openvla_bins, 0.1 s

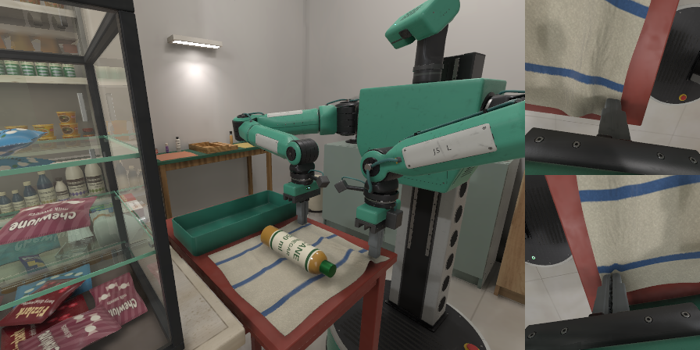R 121 136 756, 4 97 26, -79 19 -58, 2. L 262 178 582, 3 96 27, 79 -18 59, 0. Camera 347, -3 -96 -26

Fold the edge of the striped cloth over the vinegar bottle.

128 128 128 128 128 128 1 128 129 128 128 128 128 1
